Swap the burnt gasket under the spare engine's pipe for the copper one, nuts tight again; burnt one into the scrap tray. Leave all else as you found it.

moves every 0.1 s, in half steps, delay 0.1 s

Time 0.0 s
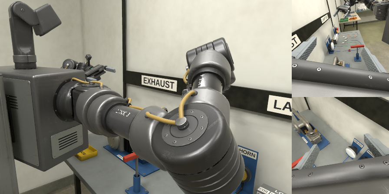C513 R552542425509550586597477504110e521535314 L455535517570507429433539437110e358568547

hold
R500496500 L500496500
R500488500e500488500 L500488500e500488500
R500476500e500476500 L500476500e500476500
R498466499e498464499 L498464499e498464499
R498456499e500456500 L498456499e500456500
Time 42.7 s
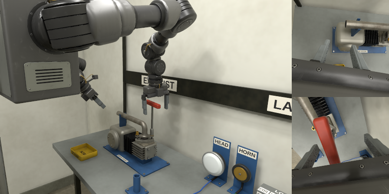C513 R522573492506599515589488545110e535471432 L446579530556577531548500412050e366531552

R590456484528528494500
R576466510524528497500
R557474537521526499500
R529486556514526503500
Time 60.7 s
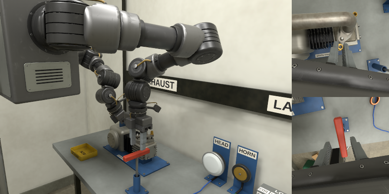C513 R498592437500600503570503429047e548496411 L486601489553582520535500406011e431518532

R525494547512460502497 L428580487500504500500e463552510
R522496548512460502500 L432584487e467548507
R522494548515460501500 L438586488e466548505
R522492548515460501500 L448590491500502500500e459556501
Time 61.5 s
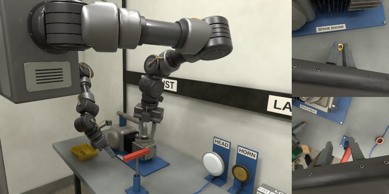C513 R507589455491598519596513476040e552494402 L465633485554582518531501405011e417538531

R522494545512458502496 L498536499e477532492
R521494547515460501500 L500526500e478526495
R521492547515460501500 L500516500e484518496
R522494545515460501500 L500508500e490510497
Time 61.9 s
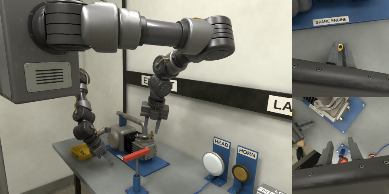C513 R511588464484596525599515504036e552494401 L465639485554582518531500405011e413544530

R522492545512460502496
R522494543512460502500
R522494545515458501500
R522494545515460501500
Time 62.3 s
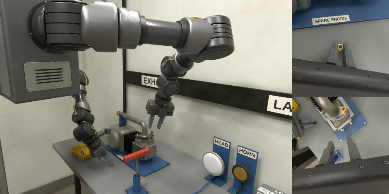C513 R515587473476593527594515531032e551494403 L465640485554582518531500405011e413544530

R522494545515460501496
R522492545513460500500
R521494542513460500500
R517496541513460500500
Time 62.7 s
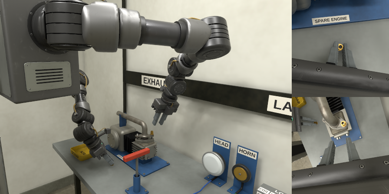C513 R519586482467590528581512557028e550494408 L465640485554582518531500405011e413544530

R512502538515460501500
R500514530512460502500
R488526519512460502500
R479534514513462500500
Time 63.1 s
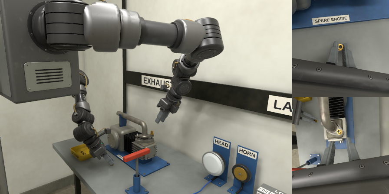C513 R521587488458587526563507578028e547495415 L465640485554582518531500405011e413544530

R477536509513464500500
R481530506511472501500
R487520504506482501500
R495510502503492499500
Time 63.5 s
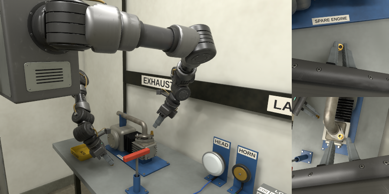C513 R517594490452585523544500590028e544499420 L465640485554582518531500405011e413544530

R497502501500496500500
hold
hold
hold
